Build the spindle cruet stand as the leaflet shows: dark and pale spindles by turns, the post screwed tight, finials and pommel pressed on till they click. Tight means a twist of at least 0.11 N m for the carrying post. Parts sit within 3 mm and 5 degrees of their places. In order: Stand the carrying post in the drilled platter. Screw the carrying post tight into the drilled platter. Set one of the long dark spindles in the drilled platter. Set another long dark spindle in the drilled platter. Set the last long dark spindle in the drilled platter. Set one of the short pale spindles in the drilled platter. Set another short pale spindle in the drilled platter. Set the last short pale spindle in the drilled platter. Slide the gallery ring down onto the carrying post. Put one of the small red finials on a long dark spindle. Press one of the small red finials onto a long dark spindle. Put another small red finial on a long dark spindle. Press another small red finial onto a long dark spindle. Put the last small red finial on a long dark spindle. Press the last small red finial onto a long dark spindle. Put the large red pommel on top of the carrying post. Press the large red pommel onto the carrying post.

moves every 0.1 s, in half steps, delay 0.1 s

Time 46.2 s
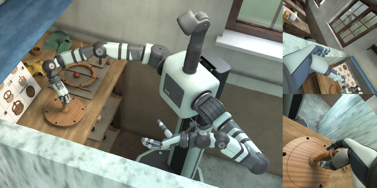C546 R433861578500600500567500426038t513514604i520564605m505565605r492533555e479797612 L539777468420490559560476576081t513510603i518411604m503411605r489410602e654808458

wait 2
Rt500502500i500497500m500497500
Rt500506500i500494500m500494500
Rt500509500i500491500m500491500
Rt500510500i500495500m500490500
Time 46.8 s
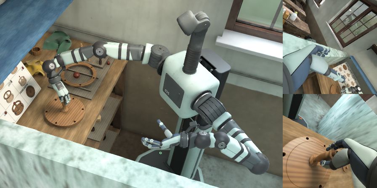C546 R433861578500600500567500426028t513518604i520558605m505559605r492533555e479797612 L539777468420490559560476576081t513510603i518411604m503411605r489410602e654808458

Rt500498500i500495500m500495500
Rt500502500i500499500m500499500
R504498498t501510498i499496499m500496498r500500499
Rt501519495i499493498m500493497r500500497
R503498500500512500500t502522493i499492497m500492496
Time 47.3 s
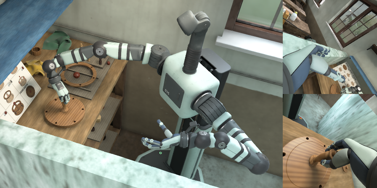C546 R433861578500600500567500426023t513519605i520555605m505555605r492534555e479797612 L539777468420490559560476576081t513510603i518411604m503411605r489410602e654808458

R503498500501540501500
R506498497501566501500t501521494i499491498m499491497r500500498
R506498497500580500500i499490498r500500498
R506496497497594500500i499491498r500500498e522388485
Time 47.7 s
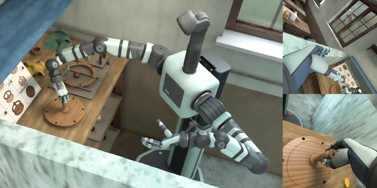C546 R433861577500600501539501408021t512520604i520554605m505555605r492534551e480783613 L539777469420490559560476576081t513510603i518411604m503411605r489410602e654808458

R503498500499606501500
R503498500501612501500t504522494r500501498
R503498500501616501500
R504498501501618501500
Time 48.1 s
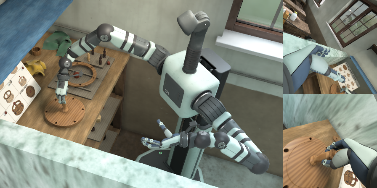C546 R433861577501600500463500407021t511520605i520553605m505555605r492534549e488762608 L539777468420490559560476576081t513510603i518411604m503411605r489410602e654808458

R504498501501618501500t505522493r500501498
R506500500503616500500
R506498500503614500500
R506498500501614501500t503520494i498490497m500489496r500501499
